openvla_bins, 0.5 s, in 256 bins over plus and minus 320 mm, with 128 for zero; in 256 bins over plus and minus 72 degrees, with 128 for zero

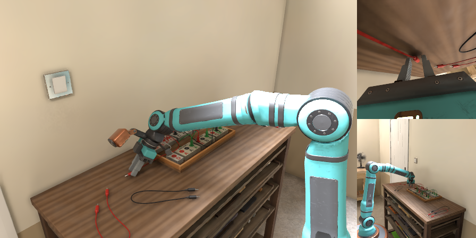R -178 202 1050, -52 84 16, 35 38 -86, 27. Base. Camera 632, -1 -91 -41

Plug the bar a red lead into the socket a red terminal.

128 128 128 128 128 128 0 128 128 128
